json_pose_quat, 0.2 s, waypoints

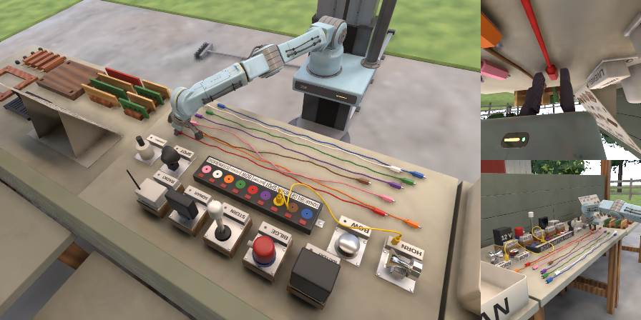R 746 -350 21, 7 -45 -89, 99 14 0, 26. Camera 1246 317 768, -51 -38 -77, -51 86 -9
{"arm": {"position": [0.746, -0.350, 0.021], "rotation": [0.177, 0.636, 0.736, -0.152], "gripper": 0.026}}

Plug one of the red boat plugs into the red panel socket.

{"arm": {"position": [0.746, -0.350, 0.013]}}
